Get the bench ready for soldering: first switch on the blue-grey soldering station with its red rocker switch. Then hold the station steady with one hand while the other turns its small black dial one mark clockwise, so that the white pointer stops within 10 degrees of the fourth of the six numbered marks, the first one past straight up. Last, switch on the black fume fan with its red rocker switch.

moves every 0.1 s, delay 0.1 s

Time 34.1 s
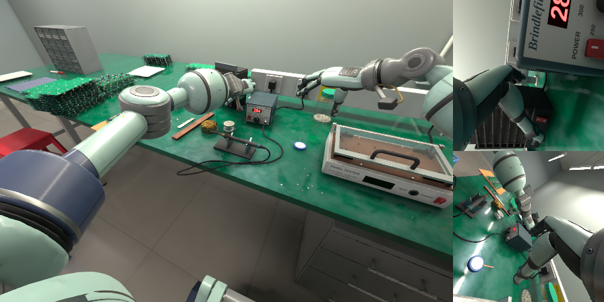C539 R569559377495586551423464553096t515488623i521604625m504607625r487607622e612546265 L517586446477568569417523449096t515525616i521383619m504381618r488381614e457545335

L502492491i501496497
L506485487i500496497
L509478484501499500500i500496497
L511473479i500496497
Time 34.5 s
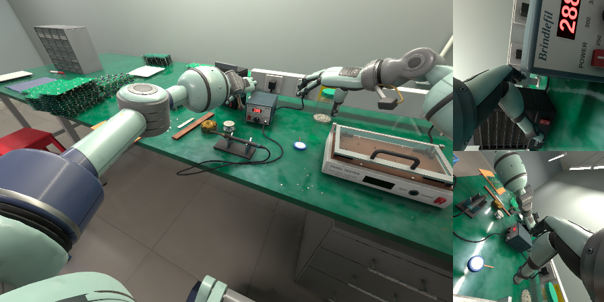C539 R569559377495586551423464553096t515488623i521604625m504607625r487607622e612546265 L518583445477568569417523449096t515524616i521384619m504381618r488381614e456543335

L509469473i500496497
L502469470500500499500i500496497
L495471469i500496497
L490475471i501496497e482487499
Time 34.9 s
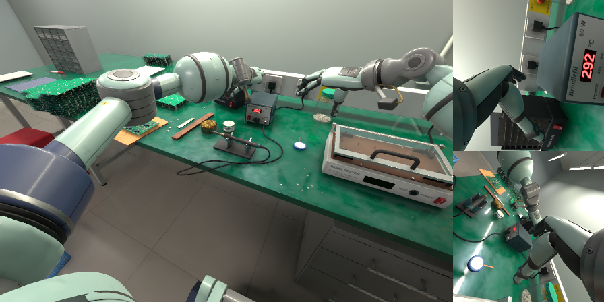C539 R569559377495586551423464553096t515488623i521604625m504607625r487607622e612546265 L522571436477567570418524449096t515524616i521383619m504381618r488381614e449536335

L489480474i501496497
L490485479i500496497
L492490485i500496497
L495493491i500497497
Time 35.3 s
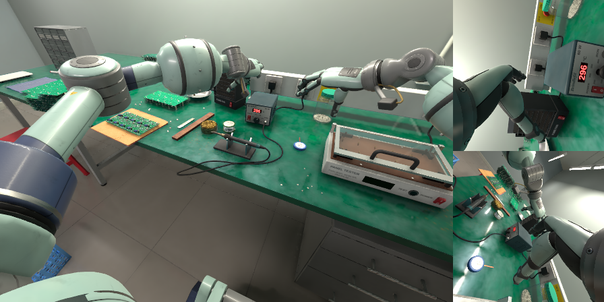C539 R569559377495586551423464553096t515488623i521604625m504607625r487607622e612546265 L518562425477567570418525449096t515524616i521383619m504381618r488381614e437531334

L498496495i500497497
Li500496497
Li500496497
Li501496497
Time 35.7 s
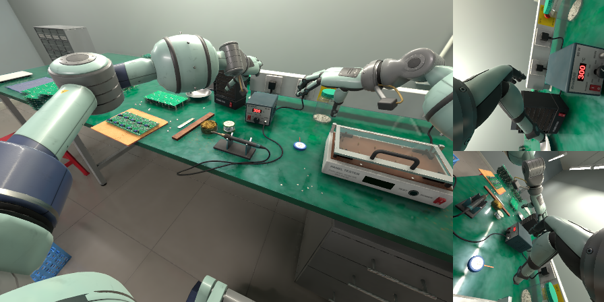C539 R569559377495586551423464553096t515488623i521604625m504607625r487607622e612546265 L517560423477568570418524449096t515524616i521384619m504381618r488381614e435530334

Li501496497
Li500496497
Li500496497
hold
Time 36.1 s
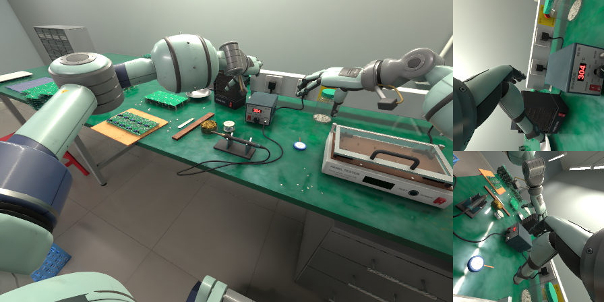C539 R569559377495586551423464553096t515488623i521604625m504607625r487607622e612546265 L517560423477568570418524449096t515524616i521383619m504381618r488381614e435530333

hold
hold
hold
hold
